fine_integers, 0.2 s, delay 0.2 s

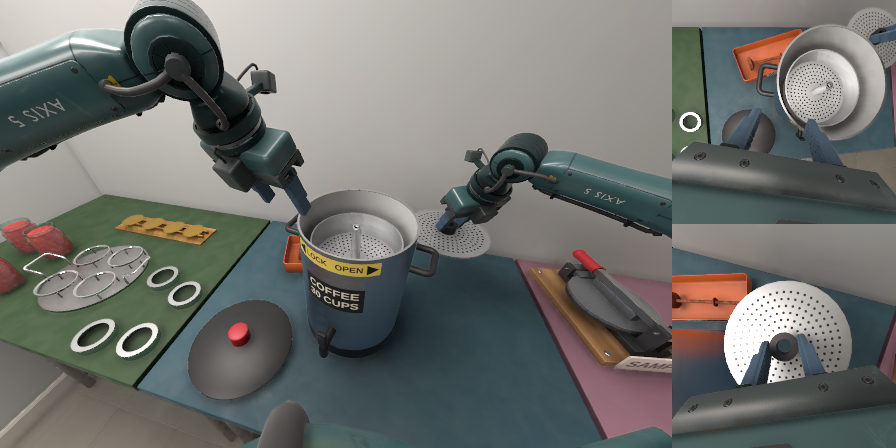R 504 -354 219, 41 2 -91, 8 -100 1, 36. L 440 9 359, 33 -29 -90, -65 -76 0, 62. Base. Head -10 36. Camera 115 -15 544, 79 -14 -59, -17 -98 0
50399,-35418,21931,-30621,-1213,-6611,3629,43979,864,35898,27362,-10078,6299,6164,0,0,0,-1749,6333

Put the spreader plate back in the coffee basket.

50097,-33629,31291,-30540,-1661,-6592,9,42886,10240,33010,28080,-8795,6136,6863,-7,-2,0,-1751,6317
